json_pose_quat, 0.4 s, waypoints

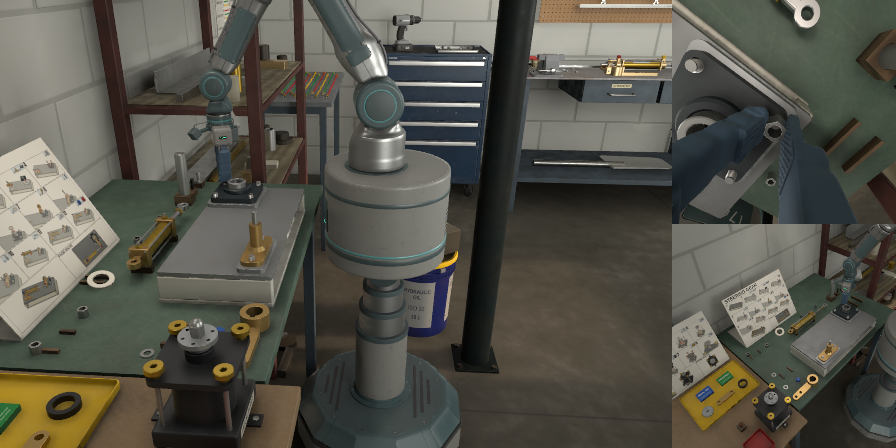R 440 59 931, 0 -1 -100, 40 -92 0, 18. Base. Camera -31 1458 1441, 11 -91 -41, -99 -12 0
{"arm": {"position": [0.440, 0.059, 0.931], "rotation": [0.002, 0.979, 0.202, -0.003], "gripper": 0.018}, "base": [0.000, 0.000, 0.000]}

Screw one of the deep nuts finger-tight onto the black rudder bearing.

{"arm": {"position": [0.440, 0.059, 0.930], "rotation": [0.002, 0.979, 0.203, -0.003], "gripper": 0.028}}
